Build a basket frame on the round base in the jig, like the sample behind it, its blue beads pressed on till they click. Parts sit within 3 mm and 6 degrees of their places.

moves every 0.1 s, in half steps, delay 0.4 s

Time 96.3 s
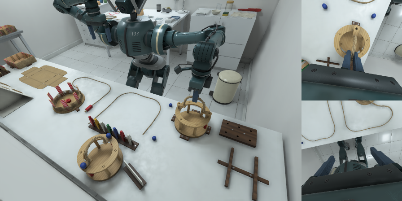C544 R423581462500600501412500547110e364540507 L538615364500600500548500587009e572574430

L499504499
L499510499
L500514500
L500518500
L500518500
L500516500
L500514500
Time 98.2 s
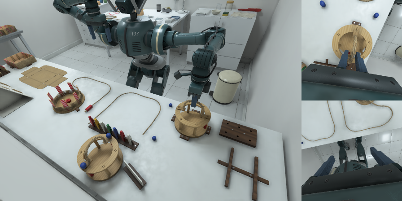C544 R423581462500600501412500547110e364540507 L538621364500600500548500588027e572576430

L494452497496514496500e493486496
L484442496494524492500e484476491
L469452492493534490510
L452476487493536490500
L439502483491536489500
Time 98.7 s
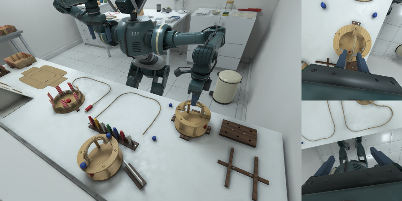C544 R423581462500600501412500547110e364540507 L538617363501600499550501586030e572575430

L436522483490536490500
L437532485488536492500
L443536485490536493500
L443540485490536493500
L444542483489536495500
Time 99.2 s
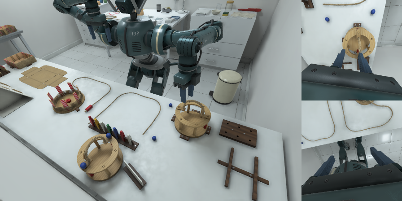C544 R423581462500600501412500547110e364540507 L527610360508599490574500567040e566568427

L446544485487536496500
L447546483487536496500
L450548483487534496500
L453550483486536498500
L456552483484536499500
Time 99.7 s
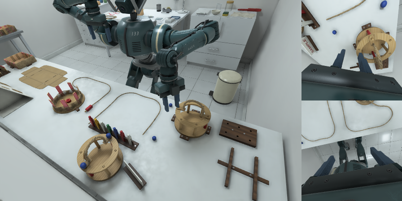C544 R423581462500600501412500547110e364540507 L511621356509597478592500539040e560566422

L458554480486536500500
L463556481486536500500
L468560481486536500500e488510489
L475558482487532502500e488510489
L484550482490526502500e487504490
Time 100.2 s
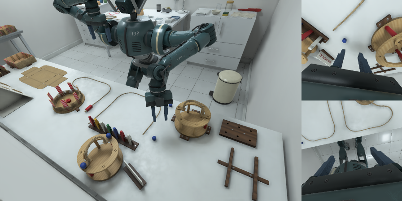C544 R423581462500600501412500547110e364540507 L498634352502593464600500506040e556568418

L493534487493516502500e491500495
L498516496497508500500e496498499
hold
hold
L500500500
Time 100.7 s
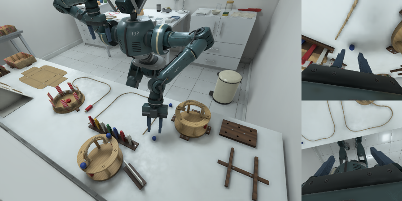C544 R423581462500600501412500547110e364540507 L492649347489589455597500477040e551570415

L498508496
L498524487
L497532483e474498487
L497534483e470496485
L495522487e479498491
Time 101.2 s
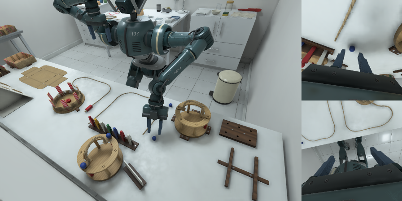C544 R423581462500600501412500547110e364540507 L491650347489589455597500476040e551570415

L498512493
hold
hold
L500498500499500501460
hold
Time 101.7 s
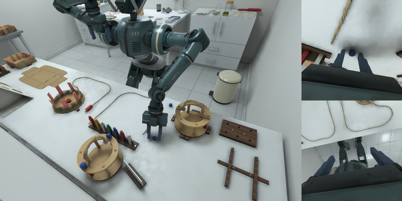C544 R423582462500600501412500547110e364540507 L491657343489589455597500476040e546570412

L501500501500500500500
hold
hold
hold
L502494504500496500500
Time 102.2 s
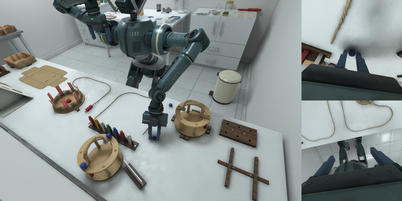C544 R423581462500600501412500547110e364540507 L491657343488588455597501476023e546571412

L503480511500492500500
L509466517500484500500
L516460521500474500500
L519460524500466500500
L522462526500464500500
L525464526501464499500
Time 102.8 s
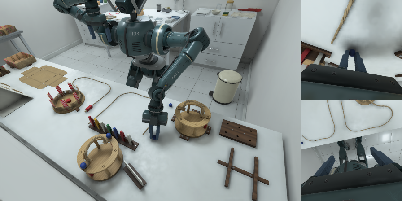C544 R423581462500600501412500547110e364540507 L491654345490589454598500480019e547568413

L528466526501464499500
L529466525500464500500
L530468526500464500500
L532468527503464500500
L532468527503464500500
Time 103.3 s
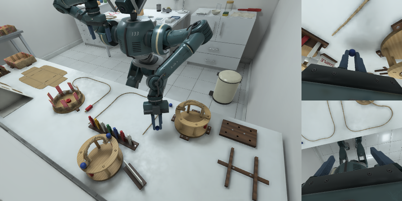C544 R423581462500600501412500547110e364540507 L497645351503588453600500508019e549563416

L535470527500464500500
L535472527500464500500
L535472527500464500500
L533472529501464499500
L533472529501464499500e513494512
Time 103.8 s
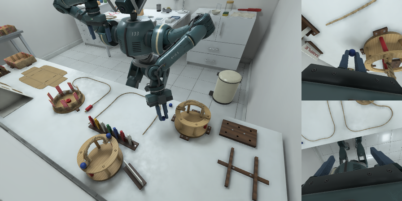C544 R423581462500600501412500547110e364540507 L505636358518589458592500540019e552558421

L535472527500464500500
L535474527500466500500
L536474529501466499500
L535482524503468500500
L530496515500474500500
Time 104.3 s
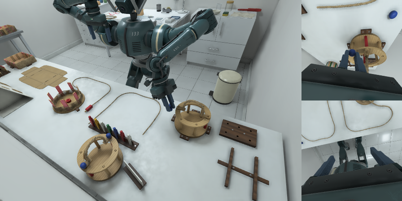C544 R423581462500600501412500547110e364540507 L514628365531589466573500568019e555556425

L523506508500484500500
hold
L501502501500498500500
hold
hold
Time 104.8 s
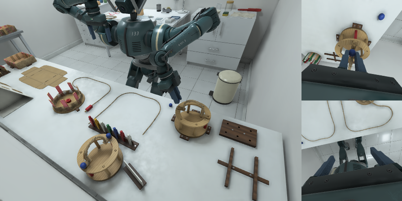C544 R423581462500600501412500547110e364540507 L523623371539589476551500586019e559555428

L501516499
L501530499
L500532500
L500526500
L500522500
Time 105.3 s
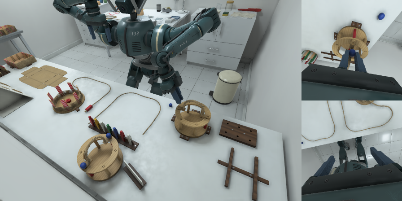C544 R423581462500600501412500547110e364540507 L524624372540589478548500588019e560556429

L500518500
hold
hold
hold
L500504500500500500510
